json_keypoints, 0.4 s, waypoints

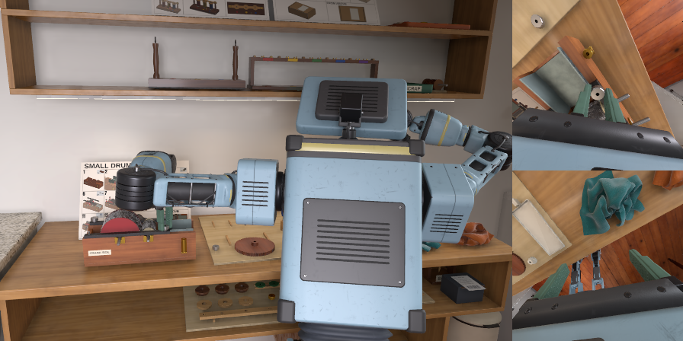R 381 -204 281, 0 0 -100, 0 -100 0, 110. L 199 567 129, 0 0 -100, -87 49 0, 24. Base. Camera -1116 146 654, 97 9 -24, 10 -99 2
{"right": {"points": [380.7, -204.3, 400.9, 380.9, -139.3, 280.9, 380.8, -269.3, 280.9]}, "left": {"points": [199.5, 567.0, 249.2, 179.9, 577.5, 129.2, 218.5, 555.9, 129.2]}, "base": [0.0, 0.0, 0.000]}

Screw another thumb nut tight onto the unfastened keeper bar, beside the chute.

{"right": {"points": [380.8, -204.5, 400.3, 380.8, -139.5, 280.3, 380.8, -269.5, 280.3]}, "left": {"points": [199.6, 567.0, 249.4, 185.5, 580.7, 129.4, 213.0, 553.0, 129.3]}, "base": [0.1, -0.4, 0.000]}
